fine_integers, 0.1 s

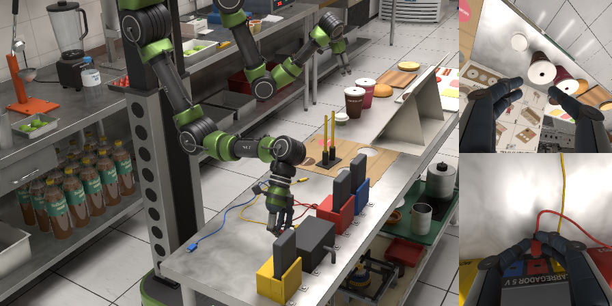R 598 -321 50, -1 6 -100, -3 100 6, 10, tips 0 -15 144, 12 9 146, -12 15 147. L 401 546 223, 22 22 -95, -52 85 8, 40, tips 0 29 145, 12 -28 146, -12 -28 147. Base. Camera 1245 -1390 965, -53 71 -47, 82 57 -7
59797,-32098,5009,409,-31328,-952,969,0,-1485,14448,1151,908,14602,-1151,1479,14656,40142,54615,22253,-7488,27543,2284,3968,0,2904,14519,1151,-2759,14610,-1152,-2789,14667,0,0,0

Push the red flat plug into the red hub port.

60621,-32149,4948,410,-31351,-1070,0,0,-327,13959,1151,-50,14190,-1151,427,14256,40189,54607,22231,-7490,27549,2276,3992,0,2912,14514,1152,-2693,14598,-1151,-2803,14658,7,-11,0
